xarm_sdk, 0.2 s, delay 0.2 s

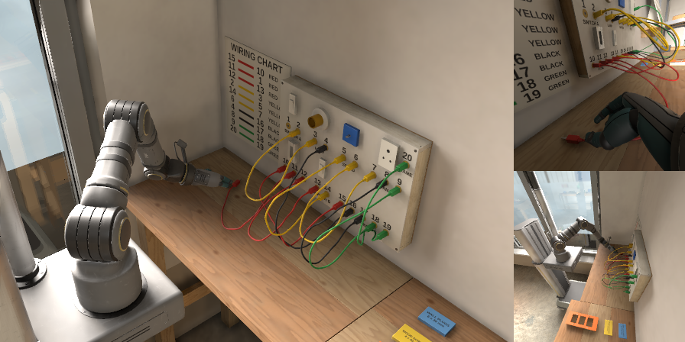R 543 260 57, 77 24 -59, 30 -95 1, 10, tips 12 23 105, 13 56 105, 5 36 62. Base. Camera -215 -812 993, 52 64 -57, 77 -63 0
arm.set_servo_cartesian([542.5, 260.2, 56.9, 179.5, -53.9, 18.1])
arm.set_gripper_position(105)
arm.move_thumb(12.4, 23.4, 104.8)
arm.move_index(13.2, 55.8, 105.4)
arm.move_middle(5.1, 36.1, 61.8)
base.move(0.0, 0.0, 0.0)

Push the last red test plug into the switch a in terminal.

arm.set_servo_cartesian([544.4, 262.0, 46.5, 179.6, -53.9, 18.1])
arm.set_gripper_position(106)
arm.move_thumb(12.3, 23.2, 104.8)
arm.move_index(13.0, 55.5, 105.4)
arm.move_middle(5.1, 36.1, 61.9)
base.move(0.0, -0.1, 0.0)
